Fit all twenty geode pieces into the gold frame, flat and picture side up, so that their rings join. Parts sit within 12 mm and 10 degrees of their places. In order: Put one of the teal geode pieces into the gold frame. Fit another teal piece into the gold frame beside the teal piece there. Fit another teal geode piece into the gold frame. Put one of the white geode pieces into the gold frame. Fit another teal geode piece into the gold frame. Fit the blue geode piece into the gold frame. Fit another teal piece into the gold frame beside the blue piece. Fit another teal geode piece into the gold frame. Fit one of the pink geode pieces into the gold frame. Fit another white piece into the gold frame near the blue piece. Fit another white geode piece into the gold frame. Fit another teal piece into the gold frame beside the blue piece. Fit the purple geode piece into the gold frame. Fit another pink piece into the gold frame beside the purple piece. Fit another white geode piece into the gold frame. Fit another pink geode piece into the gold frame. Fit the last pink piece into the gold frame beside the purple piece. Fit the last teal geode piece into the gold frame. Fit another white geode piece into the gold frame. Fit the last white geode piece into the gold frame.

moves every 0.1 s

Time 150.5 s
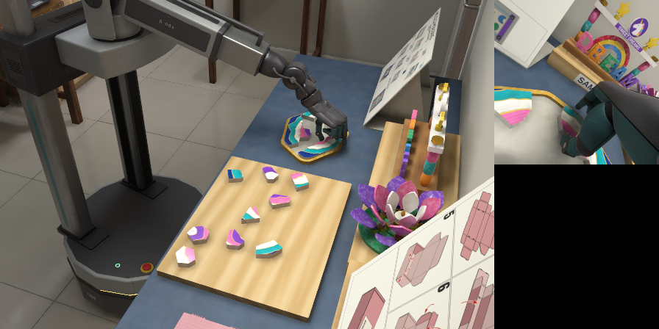C538 R565712550510599496588490454032t515512622i515582623m506535584r492531576l482532569e512657567

R499494499t500501500m500501503l500500502
R496489497500499500500t500503500i500497500
R491486493500498500500t500504500i500496500
R479484486500494501500
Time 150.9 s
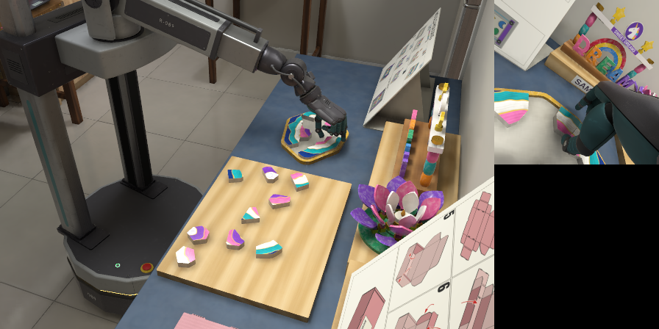C538 R564708549510599496589490455028t515514622i515580623m506536587r492531578l482532570e510654566

R467485479500490502500t500503500i500498500
R455487472500487502500i500496500m500500499
R449490468500486502500t500498500i500499500m499500500
R445494466500484503500t500501500m499500500
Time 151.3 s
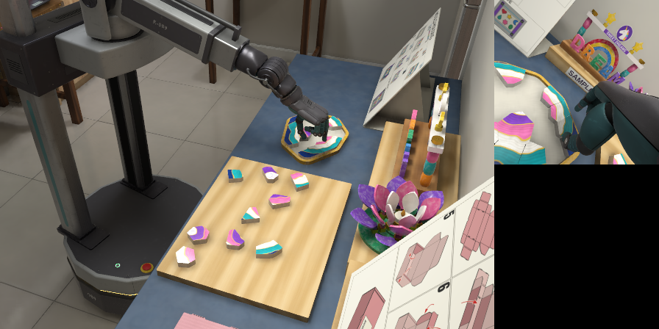C538 R546702538508600497595492471024t515517622i515576623m506536586r492531578l482532570e493648554

R445498466500484503500m500500501
R445500466500484503500
R444501466500484503500
R444501466500483503500
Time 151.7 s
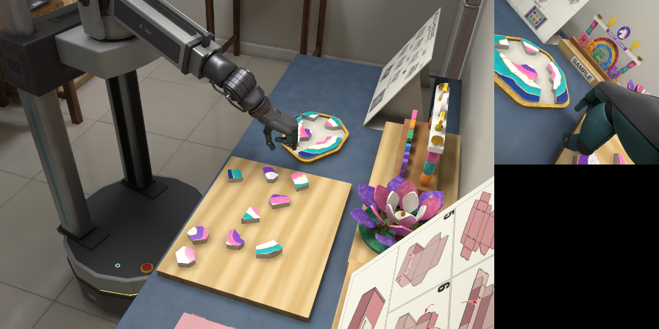C538 R523702525505600499600495493024t515518622i515577623m506536587r492531578l482532570e474646538

R444501466500483503500
R446501467500484504500
R449502469500486504500
R459504475501488503500
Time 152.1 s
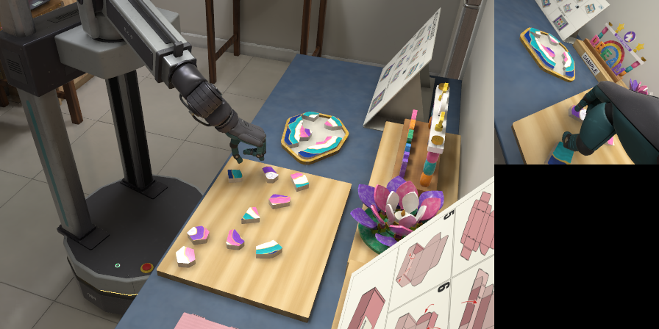C538 R500702511502600499599498516024t515518622i515577623m506536587r492531578l482532570e458646523

R470506482501491503500
R484507489500495502500
R494506495
hold
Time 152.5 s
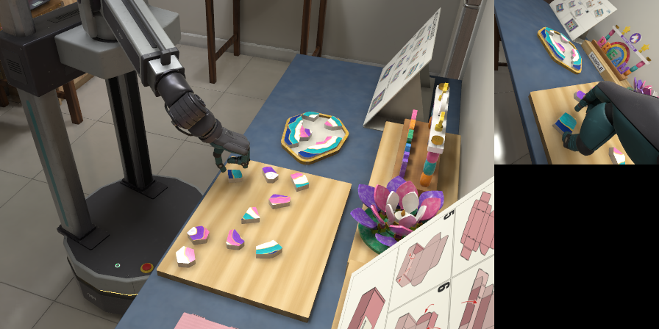C538 R492704506501600500597499524024t515518622i515577623m506536587r492531578l482532570e453648516

hold
hold
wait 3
R501501500
hold
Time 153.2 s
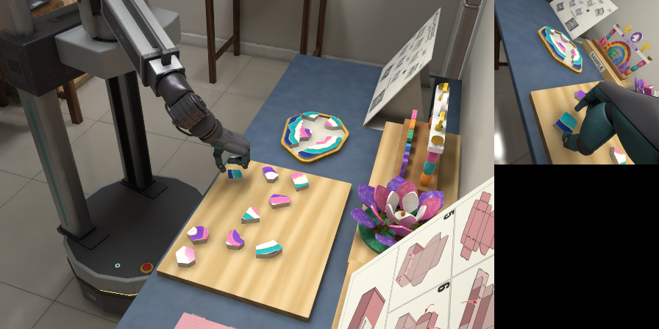C538 R492704507500600499597500524024t515518622i515577623m506536587r492531578l482532570e453648516

hold
R500500499
R500501499
R500504499
R500507499
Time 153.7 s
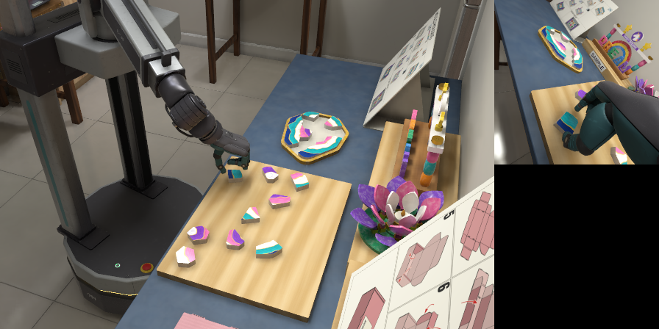C538 R492705507500600499597500524024t515518622i515577623m506536587r492531578l482532570e453648516

R500509499
R500509500
R501508500
R501506499t500501500i500499500
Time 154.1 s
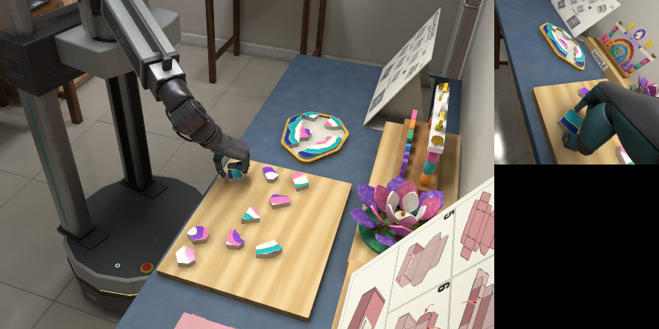C538 R492709507500600500597500524024t515518622i515577623m506536587r492531578l482532570e453651516

R501504499t500505500i500495500
R500503499t500508500i500492500
Rt500511500i500489500
Rt500504500i500494500
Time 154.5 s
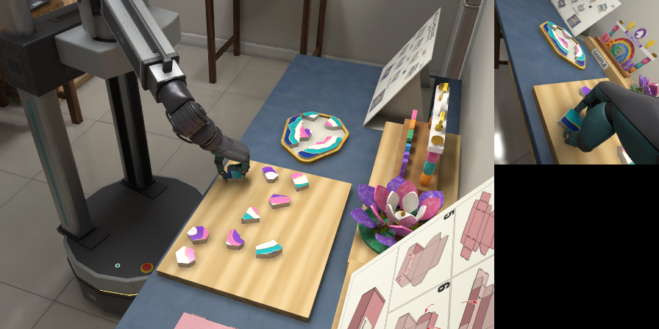C538 R492710506500600499597500524016t515523623i515572623m506536587r492531578l482532570e453652516

Rt500502499i500494499m500500499
Rt500508497i501490498m500499497r500499497l501500498
Rt501514495i502485497m500498496r500499496l502499496
Rm500498496r500499496
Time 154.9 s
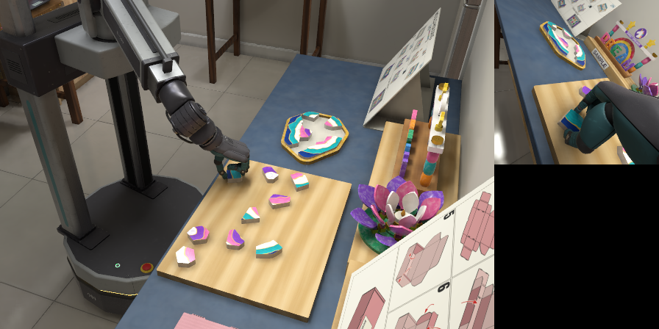C538 R492710506500600499597500524015t515522622i515570623m506535585r492531576l482532568e453652516

Ri502487498m500498496r500499496l502499496
Rm500498496r500499496l501499496
Rm500498496r500499496l501499496
Rt501513497m500499496r500499496l501500496
Ri501486498m500499496r500499496l501500497
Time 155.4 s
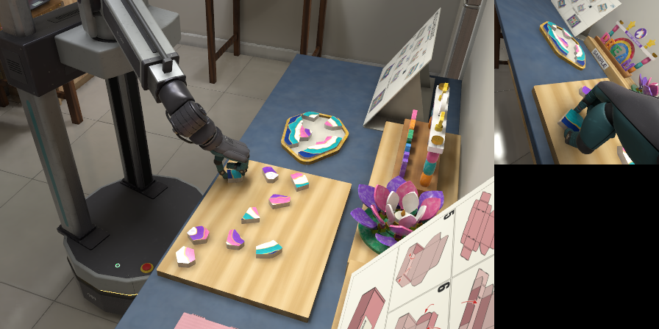C538 R492710506500600499597500524013t515523621i515570623m506533580r492529571l483530562e453652516

R501497500m500499496r500499496l501500497
R502494501500499501500m500499496r500499496
R506491504500498501500m500499496r500500496l500500498
R513488508500497500500
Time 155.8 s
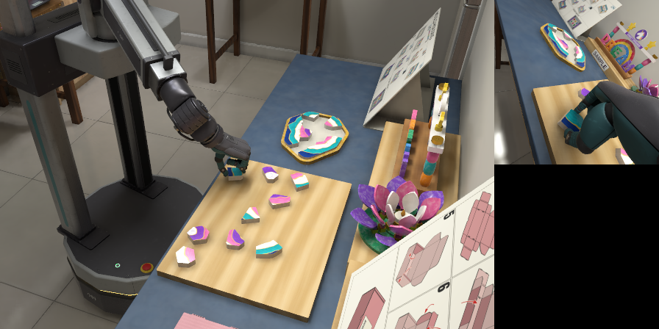C538 R493708507500600499597501525013t515523622i515570623m507532574r492528567l484530558e454650517

R525487517500494500500m500500497r499500497l500501499
R536488526501491500500
R545491532501489500500
R549495535500488499500m500501498r500501498
